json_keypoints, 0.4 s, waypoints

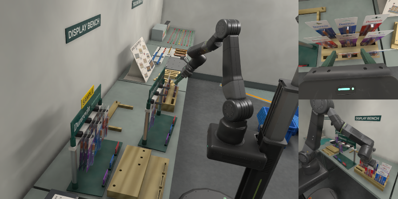R 429 -428 173, 58 2 -82, 2 -100 0, 78. Base. Camera 333 1250 880, 14 -87 -47, -97 -21 10
{"arm": {"points": [360.2, -430.2, 271.4, 428.1, -379.4, 173.3, 430.5, -477.3, 173.2]}, "base": [0.0, 0.0, 0.000]}

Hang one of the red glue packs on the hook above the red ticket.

{"arm": {"points": [359.9, -430.4, 285.6, 427.8, -382.0, 187.5, 430.1, -475.3, 187.4]}}
